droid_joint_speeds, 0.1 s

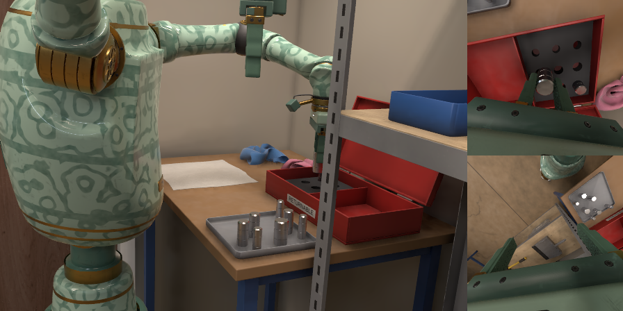R joints -5 134 38 122 -73 100 -162, 327 -250 389, 0 0 -100, 0 100 0, 110. L joints 103 38 -111 89 -110 89 -156, 521 228 131, -1 1 -100, -4 100 1, 29. Torso joints 371. Base. Camera 311 -1039 449, -1 97 -25, 100 2 5

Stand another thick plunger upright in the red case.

[0.00, 0.00, 0.00, 0.00, 0.00, 0.00, 0.00, 0.00, -0.08, -0.06, -0.01, -0.76, 0.13, 0.04, -0.22, 1.00, 0.000, 0.000, 0.000, 0.00]
